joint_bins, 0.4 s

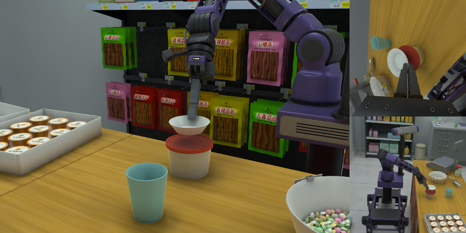R joints 15 49 80 128 -52 25 -102, 228 408 123, -17 56 -81, 24 -78 -58, 2. Torso joints 70. Camera -136 1118 361, 48 -83 -29, -87 -50 0

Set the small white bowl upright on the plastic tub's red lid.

128 128 125 130 125 124 128 1 128
